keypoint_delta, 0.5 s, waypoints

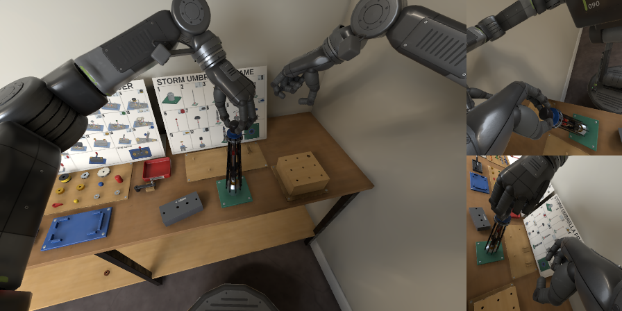R 151 276 435, 0 100 0, -85 0 52, 20, tips 17 22 107, 17 72 108, 7 44 74, -10 40 66, -22 39 60. L 0 288 356, 1 100 -1, -84 2 53, 17, tips 15 -32 124, 24 -64 125, 6 -64 125, -10 -42 56, -22 -42 51. Base. Head 1 44. Camera 592, 0 75 67, 100 0 0

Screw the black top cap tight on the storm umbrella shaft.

R500500499504499499496499503t500500500i500500500m500500499r500500500l500500500 L502499499484499488510501515t500505500i500496500m500495500r500500500l501500500 B500500500 E499500
